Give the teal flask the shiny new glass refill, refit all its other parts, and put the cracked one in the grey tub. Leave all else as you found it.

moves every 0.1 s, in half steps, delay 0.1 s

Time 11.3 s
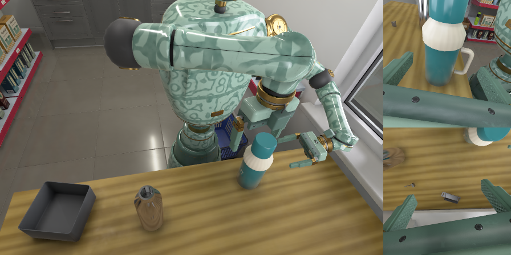C547 R546596334500600499592500539110e475547350 L598660371404523486487505599110e648629449

L498524498507488513500e479534512
L498514498503494508500e485520506
L500506500
hold
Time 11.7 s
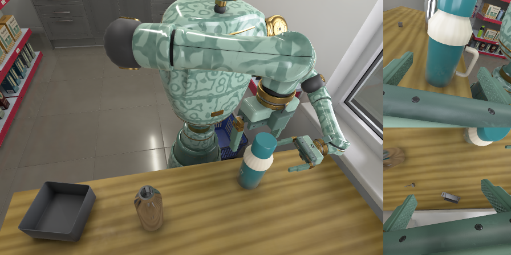C547 R546596334500600499592500539110e475547350 L598664371403517482481500598110e644634451

hold
L498498500
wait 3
L498496502
hold
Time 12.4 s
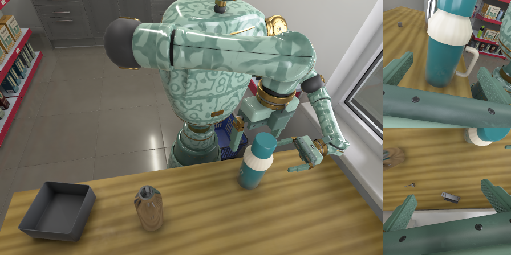C547 R546596334500600499592500539110e475547350 L597664371403517482482500598110e644634451

hold
L500500500
hold
R502502504500508500500 L496502500
R507506509500524500500 L490506499
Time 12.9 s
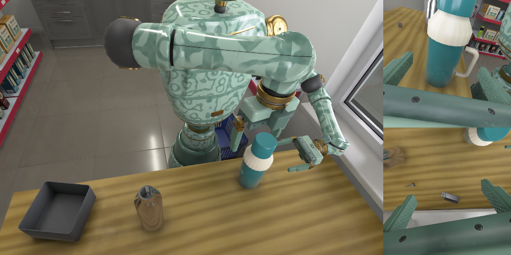C547 R546596334500600499592500538110e475547350 L597664371403517482481500598110e644634451

R514514520500536500500 L478518495e480524498
R525524531500540500500 L467528492e462540496
R535536544500540500500 L455536489e457544493
R544546557500540500500 L447540486e459534487
